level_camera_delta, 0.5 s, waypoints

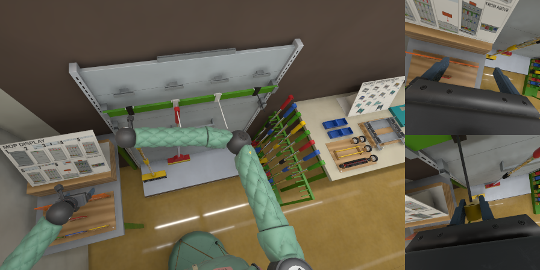R -263 972 417, -11 91 41, 97 0 24, 30. L -499 1065 148, -12 86 49, 97 0 24, 102. Base. Camera 1355, 8 91 41, 100 -9 0

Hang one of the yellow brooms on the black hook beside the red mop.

R483503565501500500496 L500500500500500500501
